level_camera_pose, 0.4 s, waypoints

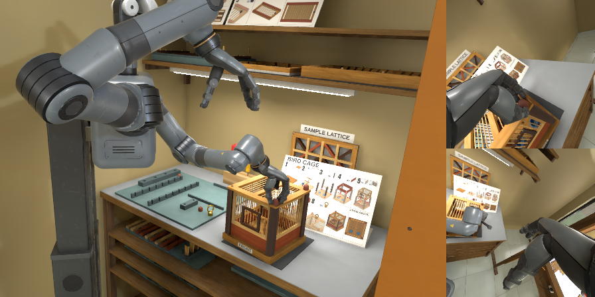R 21 147 875, 0 100 0, 98 0 21, 96, tips 17 -13 122, 29 106 123, 6 107 125, -18 107 121. L 210 511 1127, 3 100 3, -91 4 -41, 21, tips 16 -27 123, 25 -65 125, 6 -64 125, -14 -43 57. Camera 1588, 2 29 96, 100 -6 0
R505537469500600500598500521096t500500500i500500500m500500500r500500500 L552628532503600503409504459021t500500500i500500500m500500500r500500500

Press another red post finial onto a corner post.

L552626532504600503409504459034t500506501i501493500m500491499r500502509
